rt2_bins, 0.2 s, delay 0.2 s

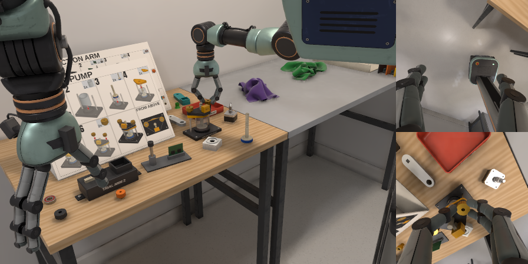R 537 -444 115, 0 0 -100, -87 -49 0, 17, tips 0 -17 145, 12 16 146, -12 18 147. L 376 356 265, 0 0 -100, 0 -100 0, 126, tips 0 75 145, 12 -74 147, -12 -74 147. Base. Camera 4 639 586, 42 -79 -45, -89 -45 -5

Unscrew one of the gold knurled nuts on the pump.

0 127 128 128 128 128 211 251 128 127 128 128 129 129 128 128 128 128 128 128 128 128 128 0 128 128 128 128 128 128 128 128 128 128 128 128
